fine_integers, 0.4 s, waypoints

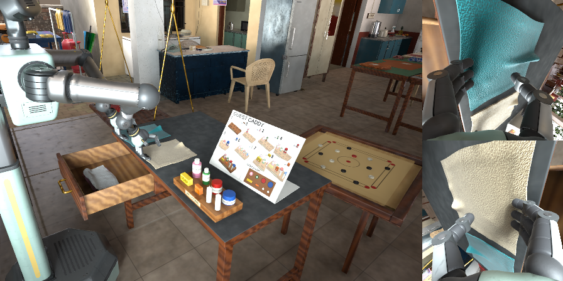R 515 -142 843, 57 -2 -82, -82 -1 -57, 69, tips 0 -44 145, 23 43 147, 0 42 147, -23 43 147. L 512 138 844, 58 0 -81, 81 0 58, 70, tips 0 44 145, 23 -43 147, 0 -43 147, -23 -44 146. Base. Camera -61 -1347 1565, 56 70 -45, 79 -61 4
51511,-14164,84315,-18846,18758,-6113,6886,0,-4411,14487,2303,4282,14669,0,4246,14698,-2303,4262,14664,51197,13846,84359,18657,18690,6026,6953,0,4388,14518,2303,-4269,14719,0,-4335,14659,-2303,-4377,14621,0,0,0

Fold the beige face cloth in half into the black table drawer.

51933,-14941,86517,-19299,19162,-5547,5280,0,-3499,14488,2303,3433,14671,0,3536,14700,-2303,3459,14664,51834,12186,86624,19141,19083,5350,4806,0,3353,14519,2303,-3346,14659,0,-3378,14612,-2303,-3355,14640,4,-19,-4
